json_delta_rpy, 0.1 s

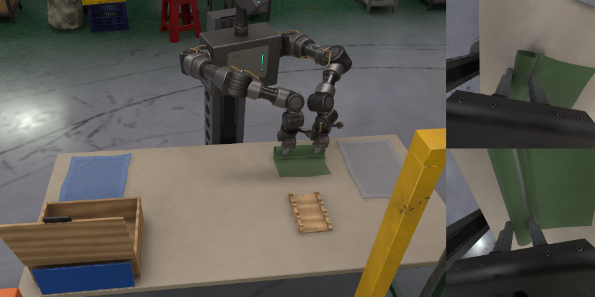R 509 11 55, -26 7 -96, 91 -30 -27, 31. L 554 149 52, -26 9 -96, 92 -29 -27, 31. Base. Camera 1757 -858 1259, -71 32 -63, 40 92 1

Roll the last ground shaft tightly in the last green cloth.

{"right": {"position": {"x": -4.2, "y": 2.0, "z": -0.2}, "rotation": {"roll": 0.2, "pitch": 0.4, "yaw": 0.0}, "grip": 0.19}, "left": {"position": {"x": -5.5, "y": 2.2, "z": -0.4}, "rotation": {"roll": 0.4, "pitch": 0.5, "yaw": -0.1}, "grip": 0.19}}
